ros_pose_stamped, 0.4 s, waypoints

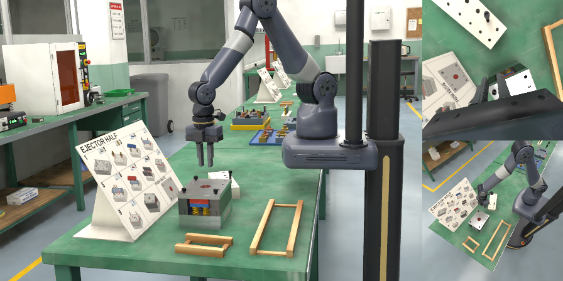R 397 285 145, 0 -1 -100, -98 20 0, 21. Base. Camera 5 1712 531, 25 -95 -21, -97 -24 -5
pose: {position: {x: 0.3973, y: 0.2846, z: 0.1451}, orientation: {x: 0.634, y: -0.773, z: 0.003, w: 0.004}}
gripper: {position: 0.0209}
base: {forward: 0.0000, left: 0.0000, turn_left: 0.000}

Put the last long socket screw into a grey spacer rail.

pose: {position: {x: 0.3613, y: 0.1976, z: 0.1295}, orientation: {x: 0.787, y: -0.617, z: 0.003, w: 0.002}}
